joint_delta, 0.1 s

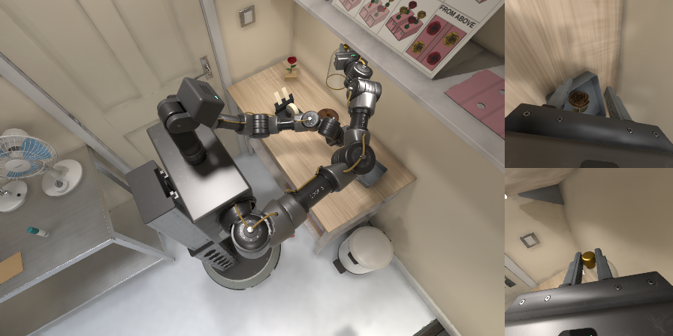R joints 86 -1 -67 54 -27 -1 -107, 760 167 445, 52 84 -17, 85 -53 0, 23. L joints 46 -6 -38 67 -29 -73 135, 693 -36 87, 57 -13 -81, 73 -37 57, 60. Torso joints 805. Base. Camera 51 -429 1139, 16 44 -88, 85 -52 -10

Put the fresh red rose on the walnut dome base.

R499503501507500497501478 L486598468583494546462500 B500500500
